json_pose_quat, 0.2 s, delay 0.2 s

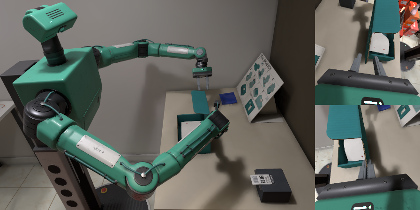R 672 23 197, -3 67 -74, 100 4 -1, 2. L 658 367 221, 2 -68 -73, -100 -4 0, 35. Base. Camera 583 -860 940, -14 82 -55, 99 9 -12
{"right": {"position": [0.672, 0.023, 0.197], "rotation": [0.263, -0.648, -0.670, -0.246], "gripper": 0.002}, "left": {"position": [0.658, 0.367, 0.221], "rotation": [0.256, 0.672, -0.644, 0.263], "gripper": 0.035}, "base": [0.000, 0.000, 0.000]}

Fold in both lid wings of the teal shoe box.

{"right": {"position": [0.672, 0.024, 0.196], "rotation": [0.265, -0.648, -0.670, -0.246], "gripper": 0.000}, "left": {"position": [0.659, 0.346, 0.199], "rotation": [0.256, 0.671, -0.644, 0.263], "gripper": 0.016}}
